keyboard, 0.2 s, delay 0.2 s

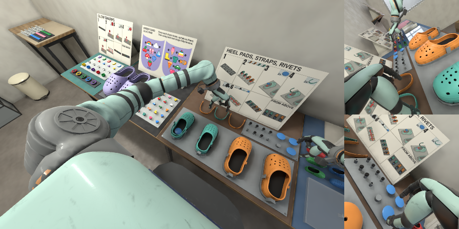R 507 516 161, -4 100 7, 34 -5 94, 30, tips 12 10 105, 13 69 106, 6 37 63. L 210 496 361, -2 98 -21, -95 5 32, 47, tips 12 1 105, 13 -80 105, 6 -37 62. Base. Camera 594, -4 83 56, 100 5 0

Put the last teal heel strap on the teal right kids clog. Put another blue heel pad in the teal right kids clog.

R> d1 f9 w1 L> d12 f21 w8 i4 e6 l1 x1
